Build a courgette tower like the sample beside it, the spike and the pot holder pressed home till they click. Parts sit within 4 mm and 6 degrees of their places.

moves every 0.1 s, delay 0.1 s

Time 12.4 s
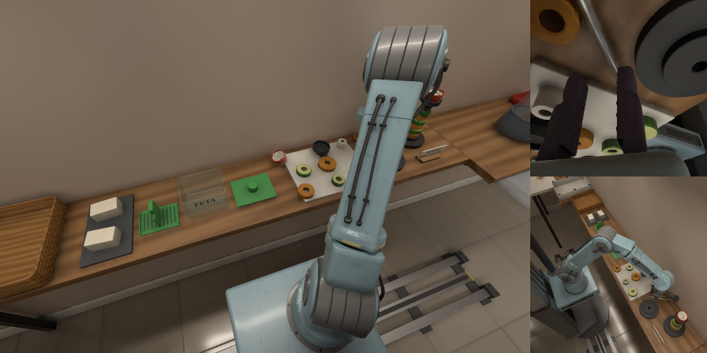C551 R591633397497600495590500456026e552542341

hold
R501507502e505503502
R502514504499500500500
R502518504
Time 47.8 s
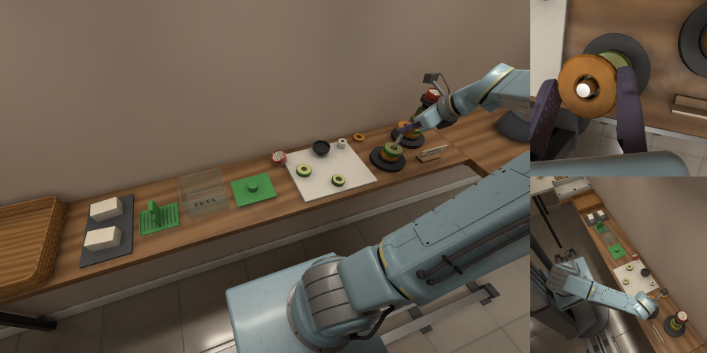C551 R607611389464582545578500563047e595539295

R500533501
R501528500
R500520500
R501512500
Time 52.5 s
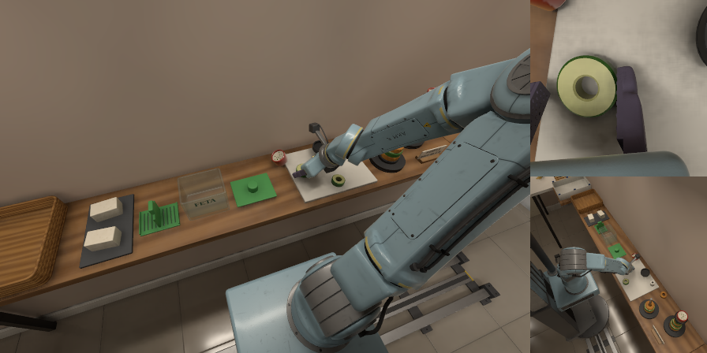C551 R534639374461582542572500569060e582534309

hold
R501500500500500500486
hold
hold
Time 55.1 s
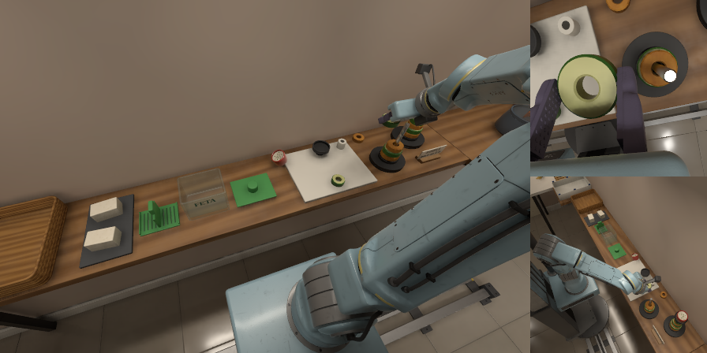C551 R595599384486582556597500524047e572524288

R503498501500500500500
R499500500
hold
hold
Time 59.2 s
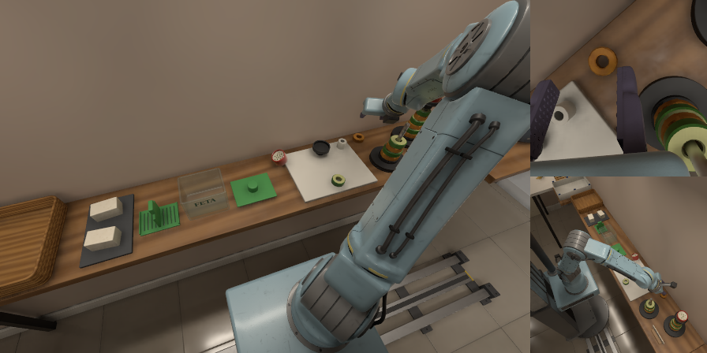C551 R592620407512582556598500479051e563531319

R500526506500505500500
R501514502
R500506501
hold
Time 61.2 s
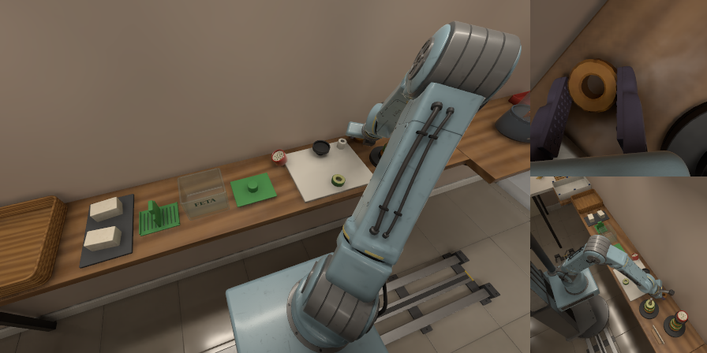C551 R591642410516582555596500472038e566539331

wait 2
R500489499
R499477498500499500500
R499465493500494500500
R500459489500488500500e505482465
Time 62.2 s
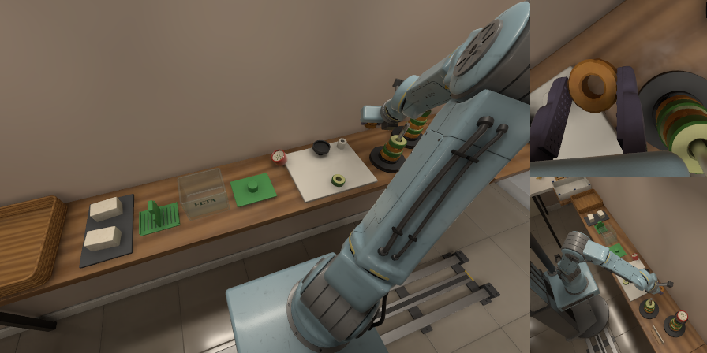C551 R591617402501582557600500498038e567529312

R506463476500483500500
R507465476500485500500
R507473481500490500500
R506481486500495500500
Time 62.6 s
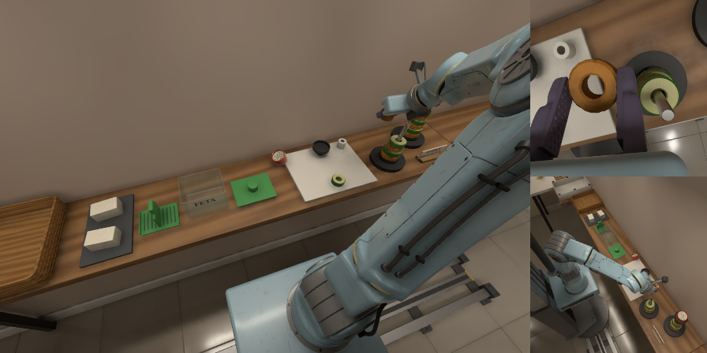C551 R593601392488582556598499521038e568524298

R504491493
hold
hold
R500500500
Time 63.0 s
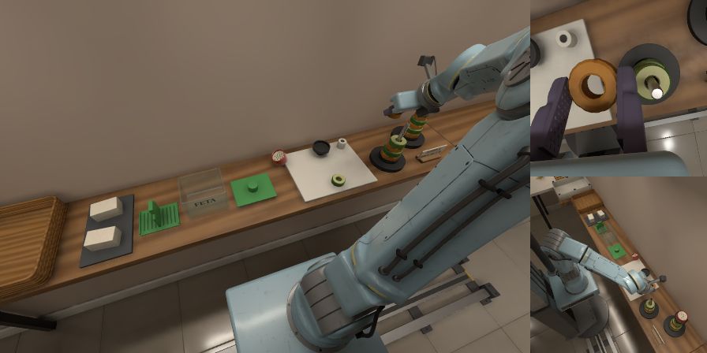C551 R595598389487582556597500524038e566523294

R502500499
R510500498
R520500496e514504498
R526502495
R526504495
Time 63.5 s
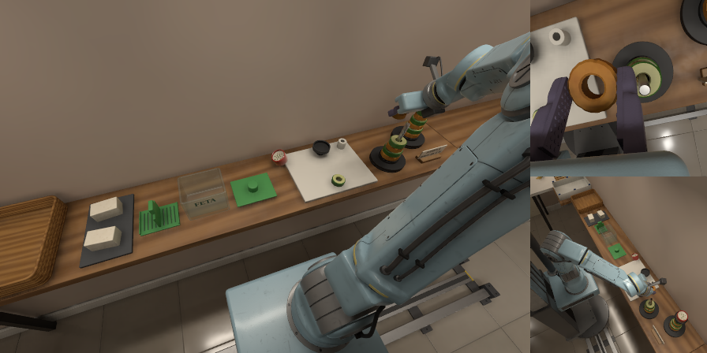C551 R599598388487582556597500524038e569524294

R518507497
R510510498
R504512499
R501513500
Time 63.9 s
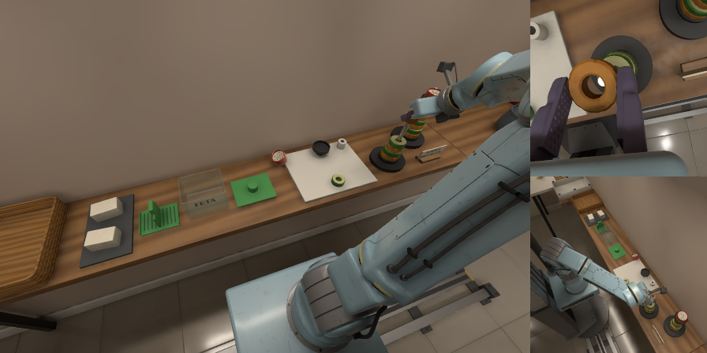C551 R607601386487582556597500524038e576527294

R500517500
R500522500
R500527500
R501528501
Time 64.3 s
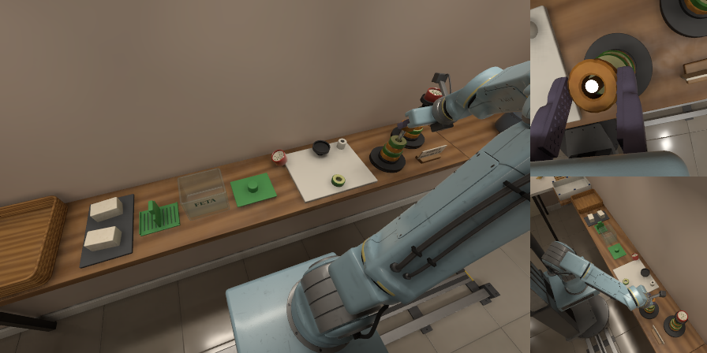C551 R607608386487582556597500524038e578528295

R501522500
R500513500
R500505499
R500502500
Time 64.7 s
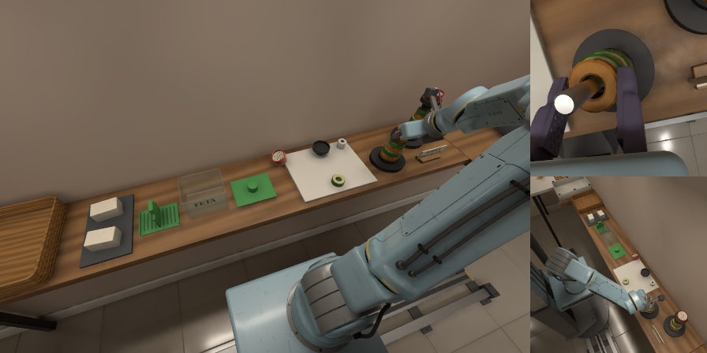C551 R608618386487582556597500524038e583531297

hold
hold
hold
R500500500500500500513
hold
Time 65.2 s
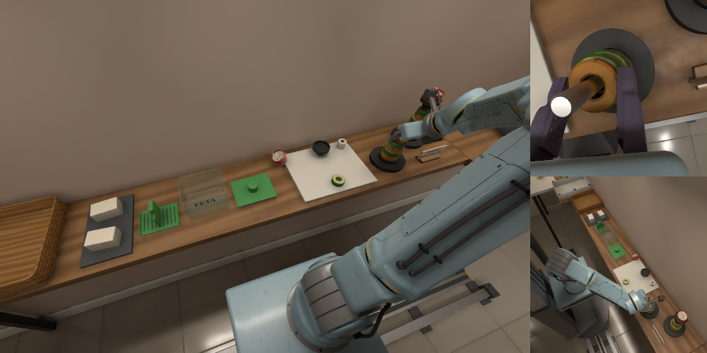C551 R608618386487582556597500524038e583531298

hold
hold
hold
hold
hold
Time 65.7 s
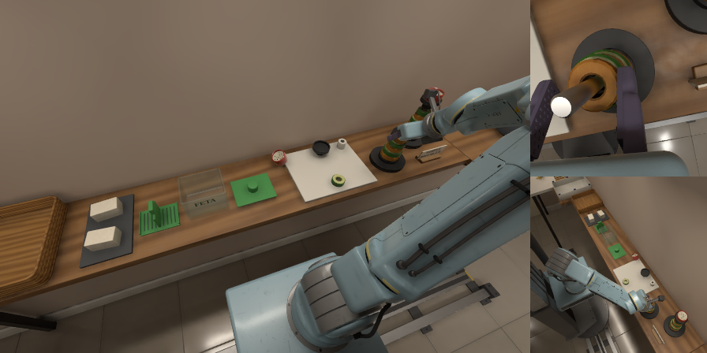C551 R608618386487582556597500524051e583531298

R503490500e499499496
R505479500
R504471497500499500500
R499468495
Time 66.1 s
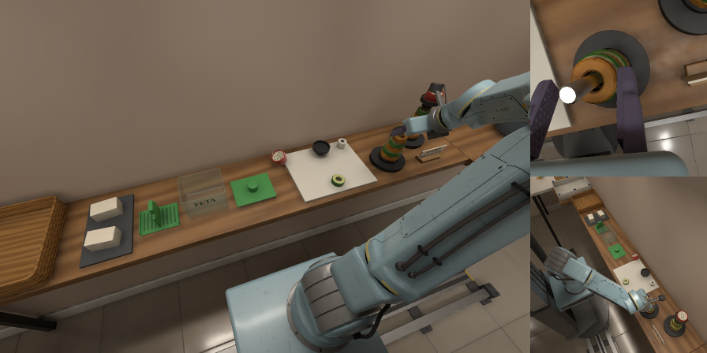C551 R609612386487582556597500524051e582530296

R493472490500497500500
R486480486500495500500
R477490482500493500500
R469498479500490500500
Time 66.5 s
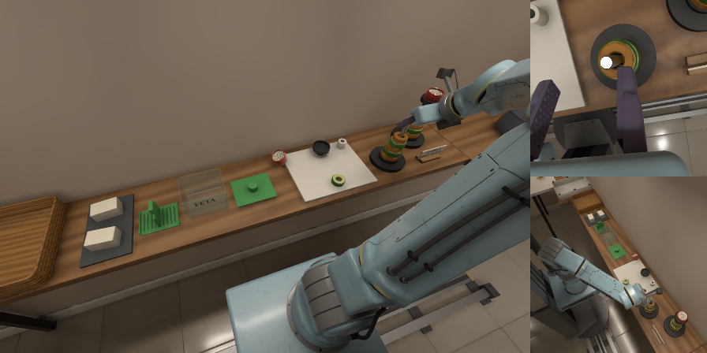C551 R603601380482582555595500531051e572524290

R463507479500487500500e486493486
R458515479500486500500e489494488
R457521481500486500500e491496493
R457525484499485500500
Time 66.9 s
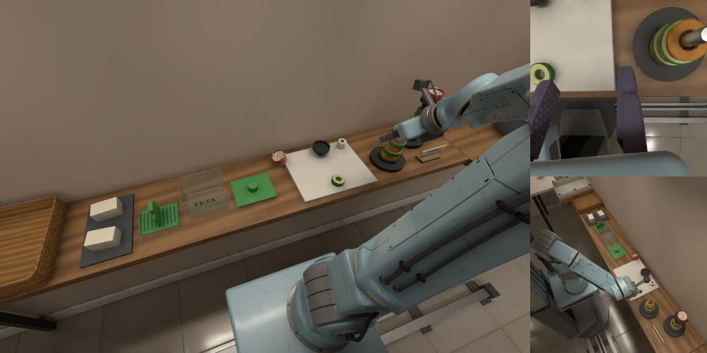C551 R585607371472582550587499550051e566522285

R459527486499486501500
R459529488500486501500
R463529490500488500500
R467529491500492500500e515506505
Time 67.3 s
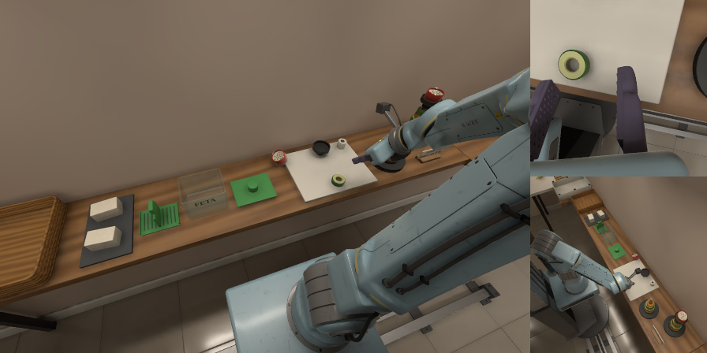C551 R567620366462582543575499566051e568522286

R475523493500496500500e515506504
R484516495
R492508498
R498502499
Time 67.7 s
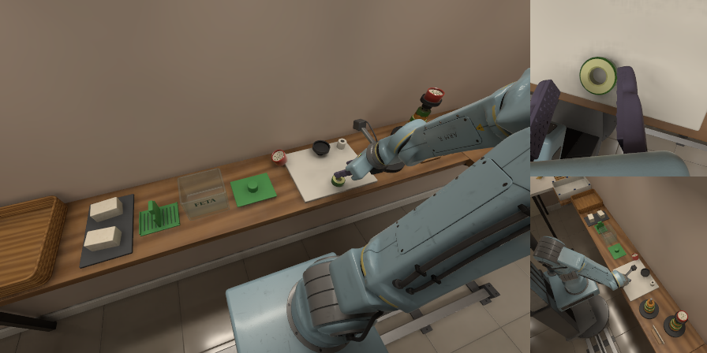C551 R559627363461582542572499569051e573524288

hold
hold
R499507500
R499515500
R499520500
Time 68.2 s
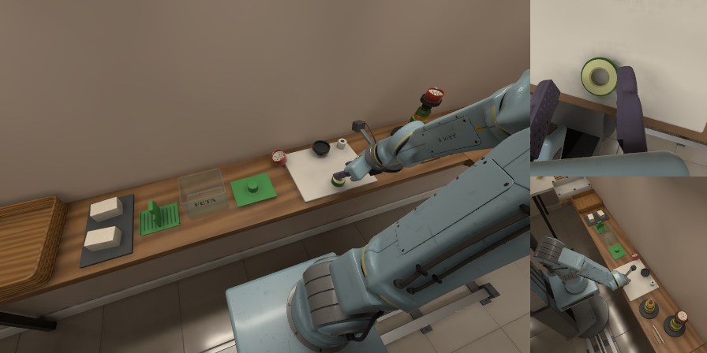C551 R559628363461582542572499569051e574525289

R498522499
R498519499
R498513499
R499506499
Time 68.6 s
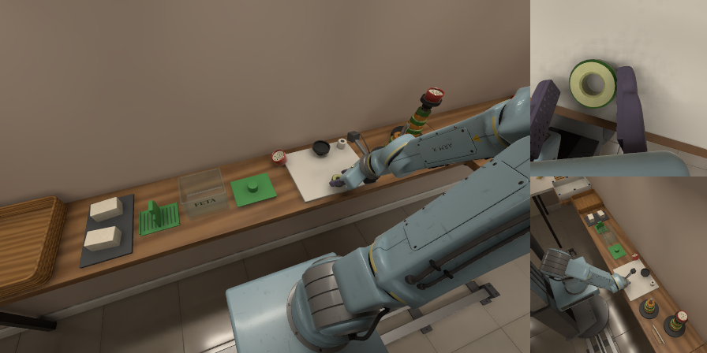C551 R558638363461582542572500569051e585532293

hold
hold
R500500500499500500487
hold
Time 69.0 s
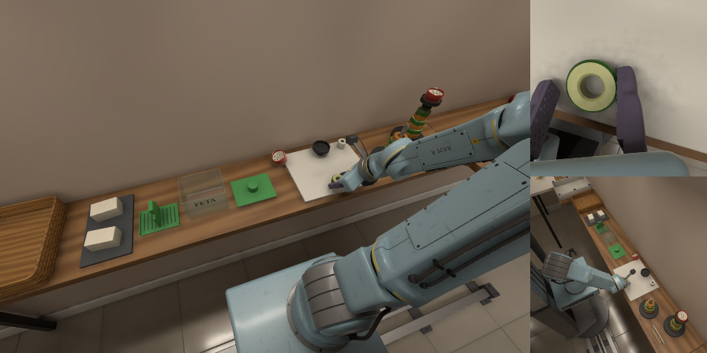C551 R558639363461582542572499569051e586532293

hold
hold
hold
hold
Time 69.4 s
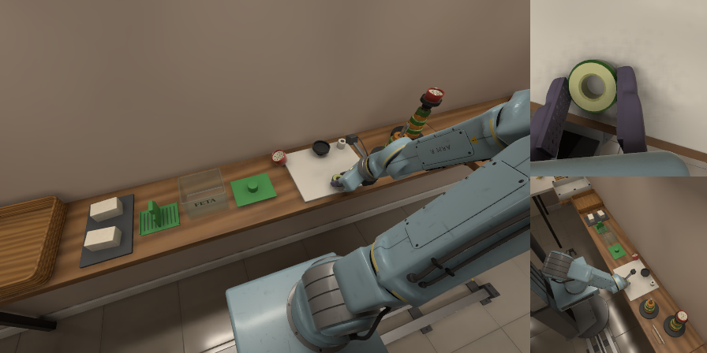C551 R558639363461582541572500569038e585531293

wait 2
R501490500
R503479501
R511472504501503500500e475485487
R521469509500507500500e475487487
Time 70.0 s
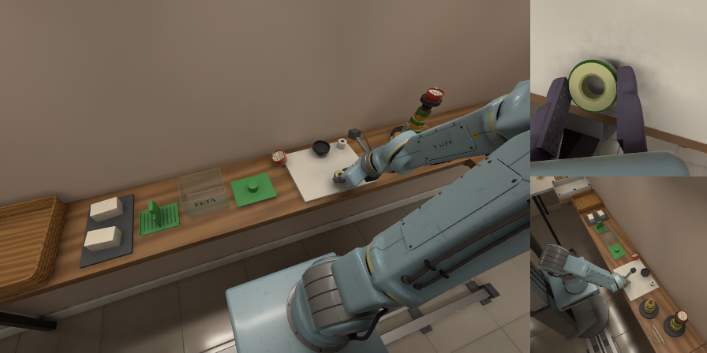C551 R561631364461582542574500568039e577527290

R529468512500511500500e475488491
R534467515500514500500
R538469515500516501500
R539470516501516500500
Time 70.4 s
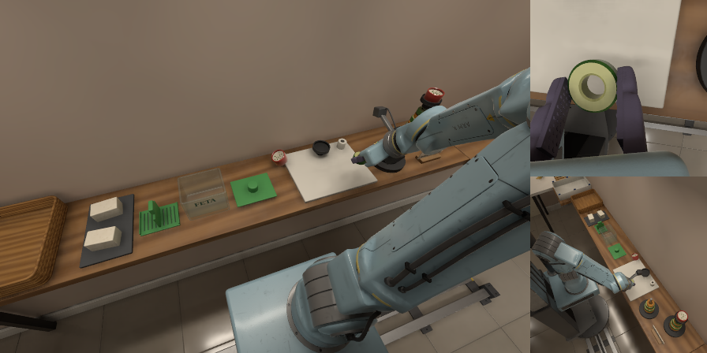C551 R573618369469582548584500554039e569523287

R540471517501516500500
R540472517500516500500
R539474515500514500500
R536475514500511500500e506503503
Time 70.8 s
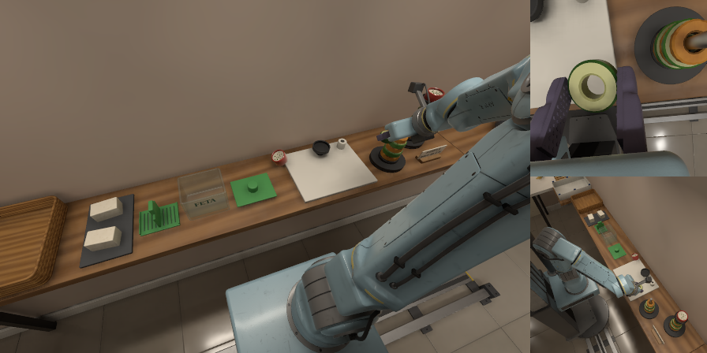C551 R593604377482582554595500530039e565522289

R528482511500507500500e509504502
R520488507
R509494504501501499500
hold
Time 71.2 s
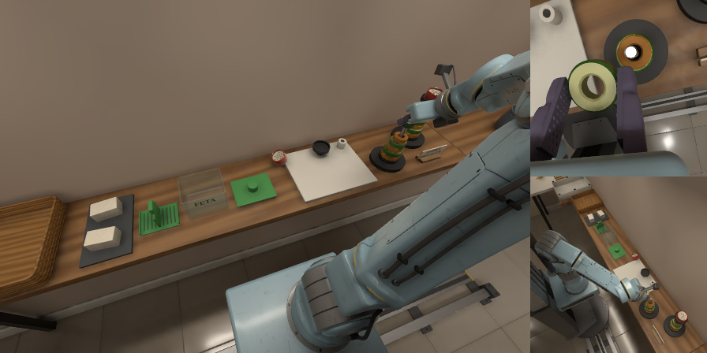C551 R602598380486582556597500524039e568523290

R500500500
hold
R500500500
hold
R503500504
R509500511
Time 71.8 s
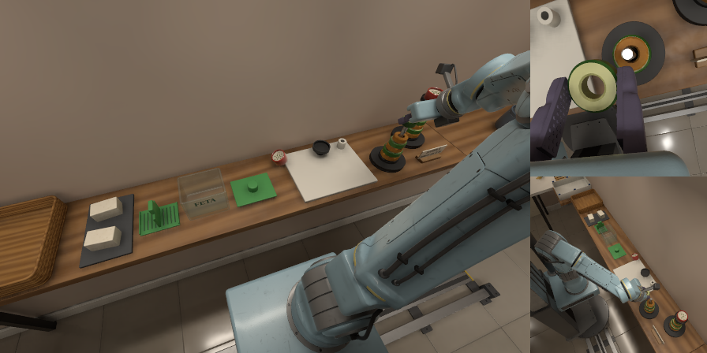C551 R602598380487582556597500524039e568523290

R512503514
R511506513
R508508509
R504510505
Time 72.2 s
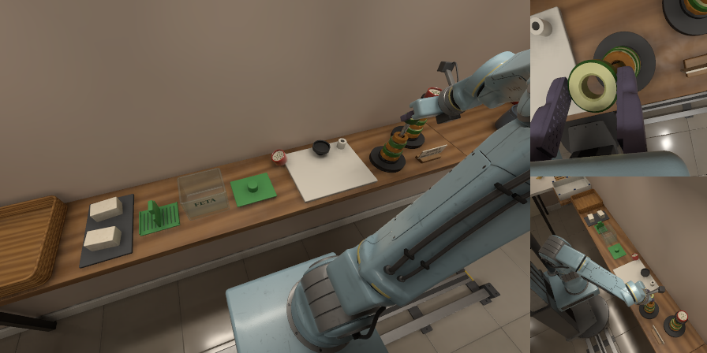C551 R607600386486582556597500524039e574526294

R501511501
R500513500
R500517500
R501522500
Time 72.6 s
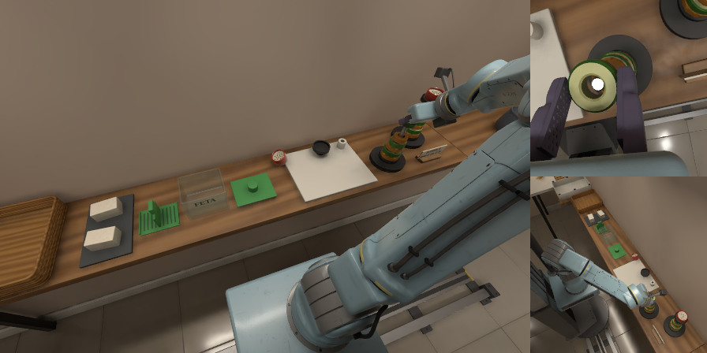C551 R607604386487582556597500524039e576527295

R501521500
R500516500
R499509500
hold
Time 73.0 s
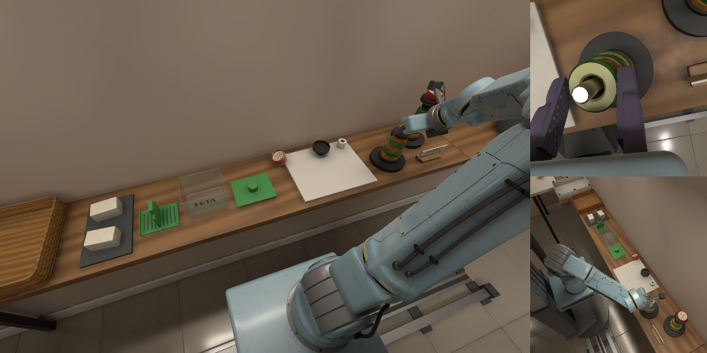C551 R607614386487582556597500524039e580530297

hold
hold
R501500500500500500512
hold
R500500500
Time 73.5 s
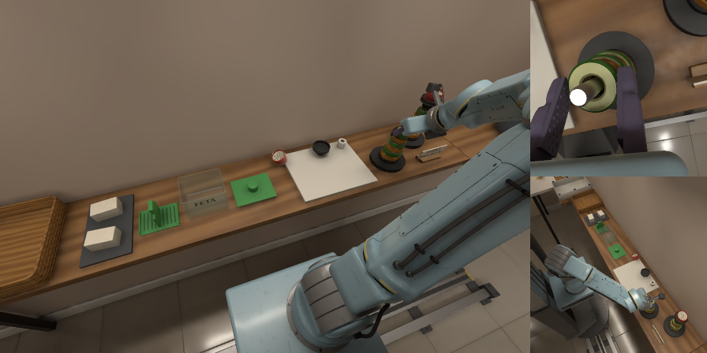C551 R607614387487582556597500524039e581530297

hold
hold
hold
R503489501e499499497
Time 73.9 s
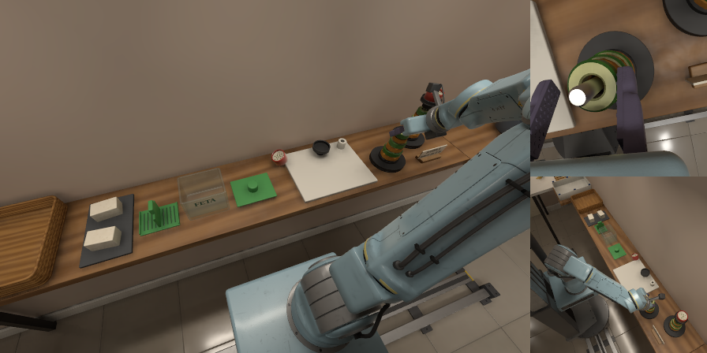C551 R607614387487582556597500524051e580530297

R504479502e495496497
R500475504e490494499
R492475508499500500500e486494502
R481481511
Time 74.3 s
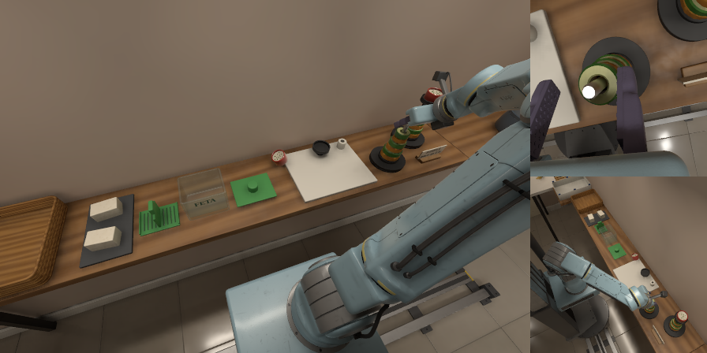C551 R607604389486582555597500524051e576528296

R471489513499500500518
R461500513
R453509512499500500500
R451516509
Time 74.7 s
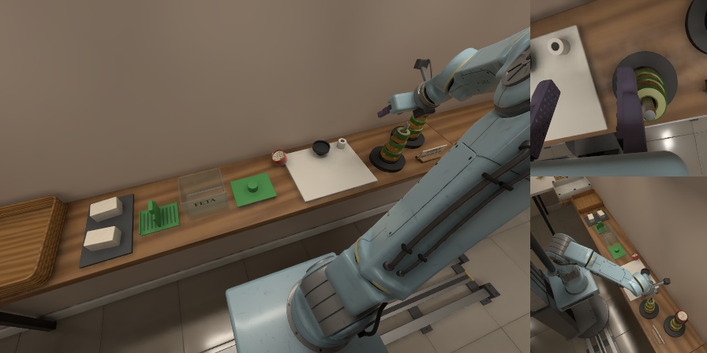C551 R591603394486583554597500524051e568525299

R451521506499500499500
R453525502498500499500e488498509
R454528500498500500500
R457529498
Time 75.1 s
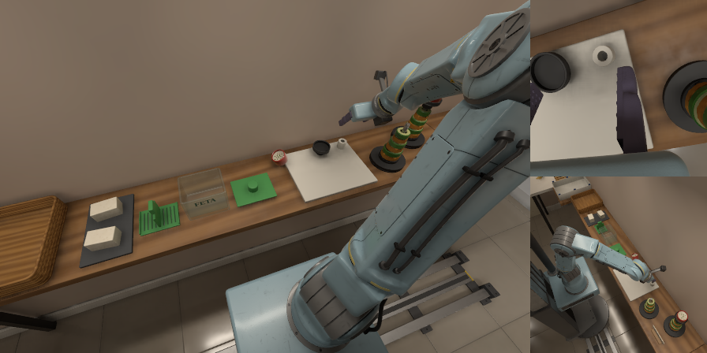C551 R572612396487584552597500524069e563524302

R461528497499500500500
R471523496
R480517497
R490509498
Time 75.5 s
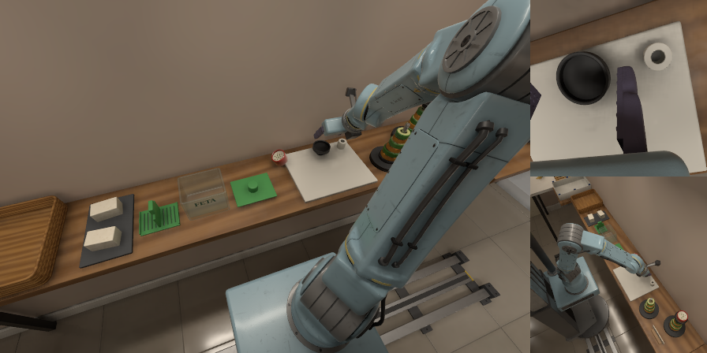C551 R556624394488585552597500524069e559525309

hold
hold
R499507501
R498515501
